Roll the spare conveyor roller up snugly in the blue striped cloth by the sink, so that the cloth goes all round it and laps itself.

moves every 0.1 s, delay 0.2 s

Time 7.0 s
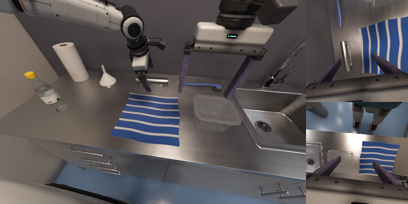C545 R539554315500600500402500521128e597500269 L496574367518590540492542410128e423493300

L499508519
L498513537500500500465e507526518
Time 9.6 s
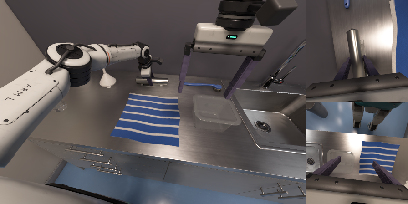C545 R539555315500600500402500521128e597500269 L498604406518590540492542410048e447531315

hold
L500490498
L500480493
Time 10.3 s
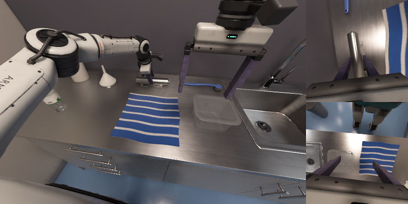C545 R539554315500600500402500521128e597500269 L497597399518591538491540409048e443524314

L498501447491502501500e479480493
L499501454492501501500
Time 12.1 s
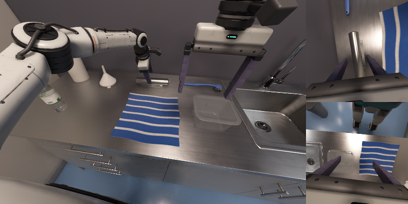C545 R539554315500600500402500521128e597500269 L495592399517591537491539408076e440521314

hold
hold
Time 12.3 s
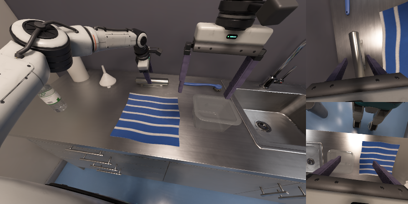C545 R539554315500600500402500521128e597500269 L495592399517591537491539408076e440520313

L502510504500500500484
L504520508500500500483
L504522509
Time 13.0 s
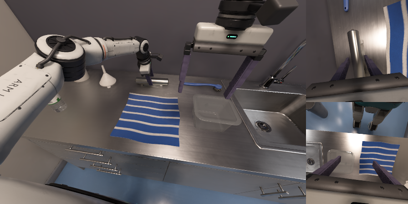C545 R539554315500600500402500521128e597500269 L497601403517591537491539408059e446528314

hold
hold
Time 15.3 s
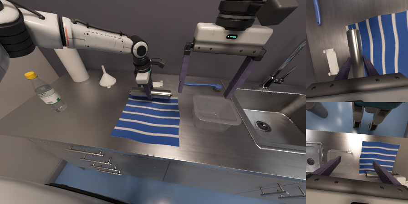C545 R539554315500600500402500521128e597500269 L496597361516597518487520403047e426509309

L499508464496501500500e493495496
L499512473
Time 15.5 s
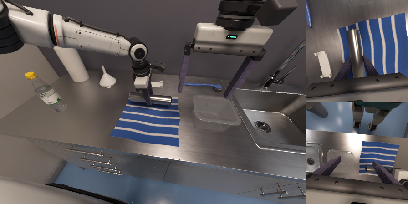C545 R539555315500600500402500521128e597500269 L496598350515598512486514402047e423507307

L500513481499500500500
L500509490
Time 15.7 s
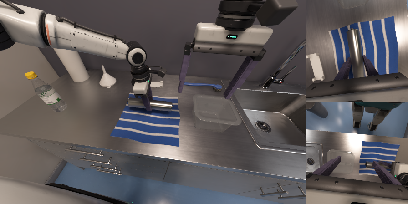C545 R539555315500600500402500521128e597500269 L496599342515598509485511402047e422506306

hold
L500499500
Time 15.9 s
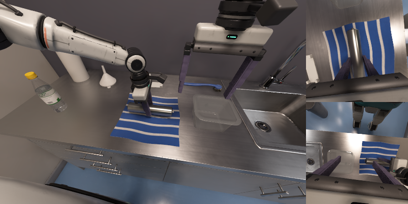C545 R539555315500600500402500521128e597500269 L496603337515598509485511402047e421506306

hold
L500499500
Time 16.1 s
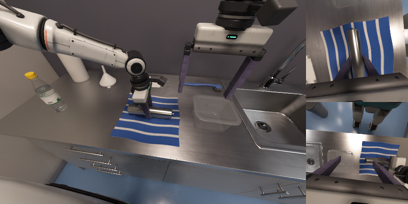C545 R539555315500600500402500521128e597500269 L496603336515598508485511402047e421506306

L500502500
L500506500
L500507500
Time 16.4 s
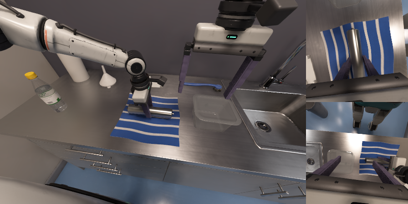C545 R539555315500600500402500521128e597500269 L496603337515598508485511402047e421506306

L500507500500500500523
L500505500
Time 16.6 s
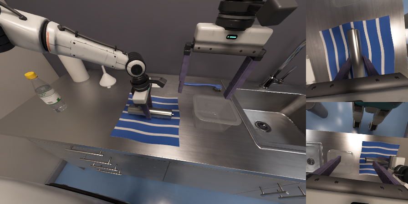C545 R539555315500600500402500521128e597500269 L496605336515598508485510402047e421507307

hold
hold
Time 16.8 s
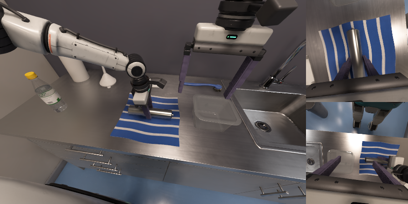C545 R539555315500600500402500521128e597500269 L496606337515598508485511402047e422508307

hold
hold
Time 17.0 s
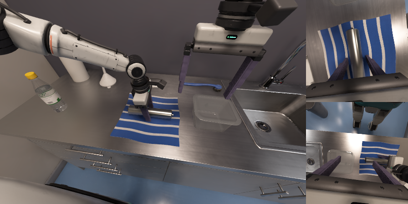C545 R539555315500600500402500521128e597500269 L496607337515598508485511402070e422508307

hold
hold
R497507511503500499486 L500481500
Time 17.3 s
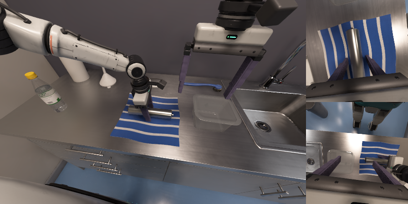C545 R539555315500600500402500521128e597500269 L496607337515598508485511402070e422508307

R494515521506499499472 L499464500500501500497
R492518524507499499500 L496465504501505501500
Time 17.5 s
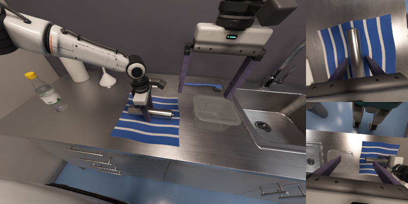C545 R539555315500600501402500521128e597500269 L495606336515599508485510402070e422508307

R493517524507499499460 L492475509502509503500e497490494
R493517525507499499475 L489487513503512504500
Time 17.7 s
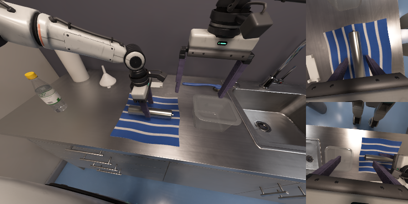C545 R537559320501600506402500520122e596501271 L495597337516598508483511402070e420505306

R493517525508499499483 L486496516504515505494
R493517524508499499500 L485499517505517505500
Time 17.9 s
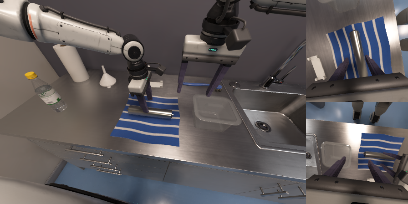C545 R535563326502599511402500519087e594503273 L493592339514599509475512404067e419503304

R493517524507499498487 L485499517505517505497
R493517524507499498500 L485499517504517505500
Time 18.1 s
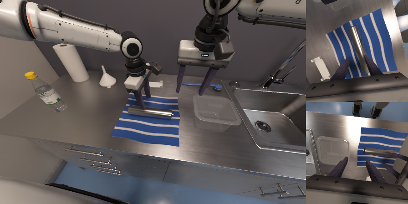C545 R534566331503599516402500518073e592504274 L490592343511599511463514408061e418503304

R493516524507498499490 L485500517504517505497
R494516523507499499500 L486500518505516505500
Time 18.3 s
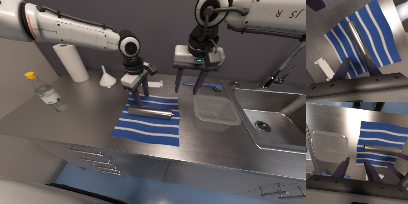C545 R532570337504598521402500518060e590506276 L487592347509599513451516414058e417504304

R495517521506499499492 L486499517505516505496
R495516521505499500500 L485499517505517505500e496499498
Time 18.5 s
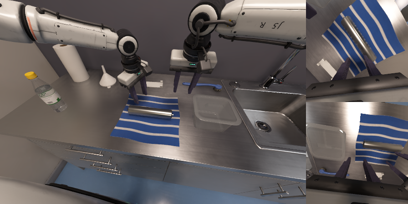C545 R531574342504596526401500516050e588508278 L483592350507599515440516422055e416505304

R495516520505499500494 L486499517505517505497
R496516519504500499500 L487499517505516505500
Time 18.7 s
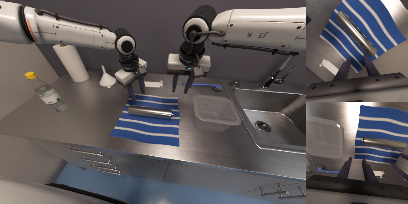C545 R530578346505595530401500516042e586510280 L480591354506598518430517431051e415506304

R497516517503500499500 L487500517504516505497
R497516517503500500500e492507505 L490503517504517505500
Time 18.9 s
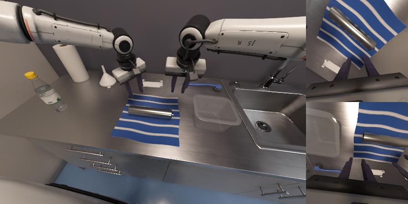C545 R529581351505594533401500515036e585512281 L477591358505598521421516441048e414506304

R498516516502500500496 L494506516505517505497
R499515515 L498508515505516505500
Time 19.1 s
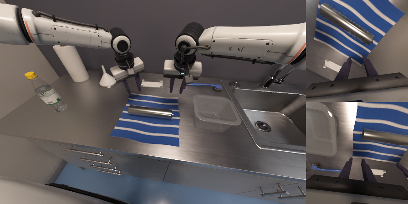C545 R528585355506593535401500516036e582514283 L474591362504597523413515452045e413507304

R499516514501499500500 L501509515505516505496
R499516514 L503511514505517505500
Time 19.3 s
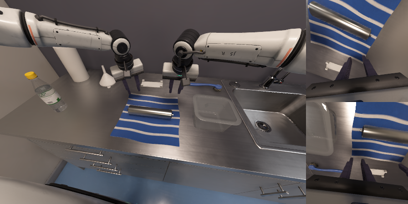C545 R528588358506593536401500516032e580516284 L473593365503596526407513465042e412508304

R499515513 L503511515504517504497
R498515513 L502511515504517504500e505505504
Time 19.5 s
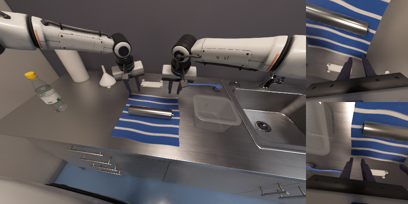C545 R527592361506593537401500515032e578518285 L474595368503596529403510477038e413510305

R499516513 L502510515505516505497
R499516513 L503511514505516505500
